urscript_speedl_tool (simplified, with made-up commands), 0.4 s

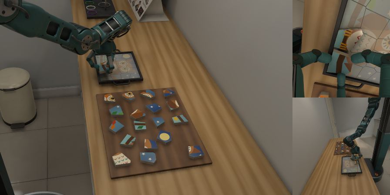R -128 769 1137, 0 100 0, 100 0 2, 43, tips 0 -30 137, 26 15 136, -26 15 136. Base. Camera 809, 4 63 78, 100 -7 0

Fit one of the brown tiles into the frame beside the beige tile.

speedl(in_tool([-0.004, 0.004, 0.013, 0.00, 0.00, -0.02]), a=5)
rq_move(206)
set_thumb([0.000, 0.000, 0.000])
set_index([0.000, -0.002, 0.003])
set_middle([0.000, 0.000, 0.000])
set_base([0.000, 0.000, 0.000])
